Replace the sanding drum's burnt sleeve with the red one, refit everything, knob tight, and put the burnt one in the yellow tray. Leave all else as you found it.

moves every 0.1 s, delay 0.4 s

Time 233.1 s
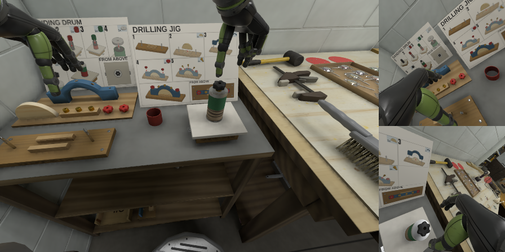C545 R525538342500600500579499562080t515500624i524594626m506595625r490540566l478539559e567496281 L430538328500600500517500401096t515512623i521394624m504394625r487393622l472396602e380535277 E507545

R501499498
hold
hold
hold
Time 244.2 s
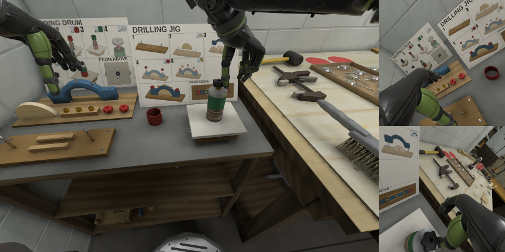C544 R531548347500600500589500546047t499516622i524577625m506577625r490540566l478539559e567501286 L430538328500600500517500401096t515512623i521394624m504394625r487393622l472396602e379535278 E507545

R491502484500507500500t505482502
R497501480500507499500t498483502
R505499481500507499500t497489500e499492492
R507499485500507500500t496497500e500492492
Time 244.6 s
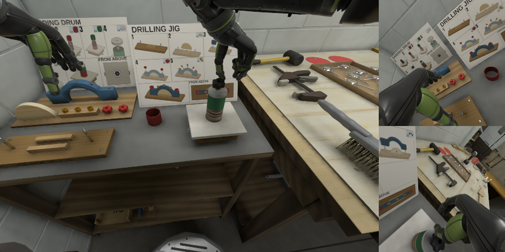C545 R527548347499600501593500536035t523528623i524577625m506577625r490540566l478539559e561501286 L430538328500600500517500401096t515512623i521394624m504394625r487393622l472396602e380535276 E507545

R496499493t494503500
R483499500t493507500
R483499502t493507500e484507507
Rt496506500
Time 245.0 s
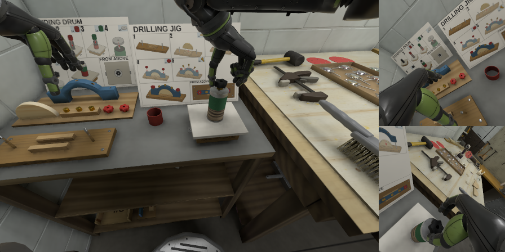C544 R527548341500600501597500526057t523506624i524577625m506577625r490540566l478539559e561498284 L431538328500600500517500401096t515512623i521394624m504394625r487393622l472396602e380535277 E507545

hold
hold
hold
hold
